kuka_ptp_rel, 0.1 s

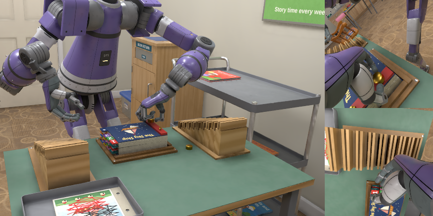R joints 5 36 32 130 67 -99 145, 365 -309 181, 64 65 -42, -30 -30 -91, 28, tips 15 26 125, 21 68 126, 4 69 125, -12 69 121. L joints 85 33 -90 99 -81 61 113, 357 6 72, 0 0 -100, 56 83 0, 18, tips 17 -24 106, 17 -71 108, 6 -44 74, -10 -40 66. Torso joints 457. Base. Camera 1293 -787 538, -70 64 -31, 66 75 4

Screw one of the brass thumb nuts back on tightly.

R: GRIP(28.1)
L: GRIP(12.3)
L: SET_thumb({thumb_x 1.0, thumb_y -2.0, thumb_z 0.0})
L: SET_index({index_x 1.0, index_y 2.0, index_z 0.0})
